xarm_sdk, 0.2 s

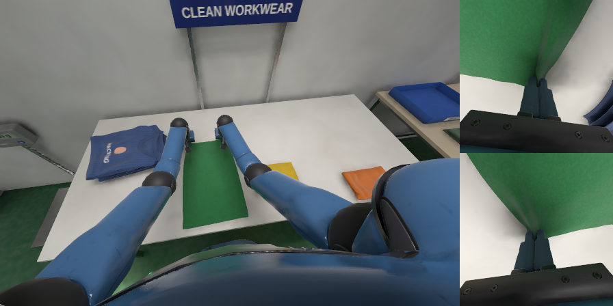R 719 -105 848, 34 1 -94, 4 100 3, 5. L 728 100 847, 29 0 -96, 5 100 1, 4. Base. Head -12 55. Camera 101 -15 1596, 56 -12 -82, -21 -98 0
right.set_servo_cartesian([719.2, -105.4, 847.6, 178.4, 19.9, 176.9])
right.set_gripper_position(48)
left.set_servo_cartesian([728.5, 99.6, 847.4, 179.4, 16.9, 177.2])
left.set_gripper_position(38)
base.move(0.0, 0.0, 0.0)
head.move(-12.1, 55.0)

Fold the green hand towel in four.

right.set_servo_cartesian([718.0, -105.6, 848.6, 178.3, 19.4, 177.1])
right.set_gripper_position(61)
left.set_servo_cartesian([727.2, 99.4, 848.5, 179.6, 16.6, 177.2])
left.set_gripper_position(0)
base.move(0.0, 0.2, 0.0)
